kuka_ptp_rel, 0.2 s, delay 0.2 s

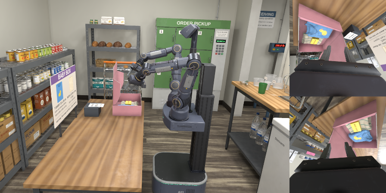R joints 13 0 9 104 17 45 -86, 481 -210 239, 52 45 -73, -83 46 -31, 45. L joints -43 -8 -41 111 0 40 -66, 456 211 239, 57 -38 -73, 77 56 31, 44. Torso joints 415. Base. Camera 308 1757 666, 2 -95 -30, -100 -3 4

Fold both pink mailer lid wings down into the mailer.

R: PTP_REL {A1 1.03, A2 1.70, A3 -0.47, A4 -3.76, A5 0.43, A6 5.88, A7 -8.25}
R: GRIP(51.8)
L: PTP_REL {A1 -0.55, A2 1.72, A3 -3.34, A4 -3.36, A5 3.64, A6 5.91, A7 -11.41}
L: GRIP(52.4)
